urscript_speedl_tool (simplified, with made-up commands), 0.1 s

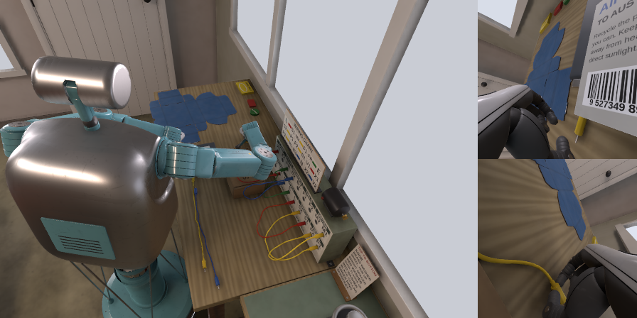R 86 1037 1095, 33 93 17, -41 -2 91, 2, tips 18 34 106, 18 58 107, 7 45 63. L -269 1005 1005, -33 94 10, -23 2 -97, 12, tips 18 -27 107, 17 -66 108, 6 -43 74. Base. Camera 1800, 2 73 69, 100 -3 0

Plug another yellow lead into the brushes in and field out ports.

right: speedl(in_tool([0.000, 0.000, 0.000, 0.00, 0.00, 0.00]), a=5)
right: rq_move(255)
right: set_thumb([0.000, 0.000, 0.000])
right: set_index([0.000, 0.000, 0.000])
right: set_middle([0.000, 0.000, 0.000])
left: speedl(in_tool([0.057, -0.015, 0.027, -0.17, 0.09, -0.55]), a=5)
left: rq_move(222)
left: set_thumb([0.000, 0.000, 0.000])
left: set_index([0.000, 0.000, 0.000])
left: set_middle([0.000, 0.000, 0.000])
set_base([0.000, 0.000, 0.00])
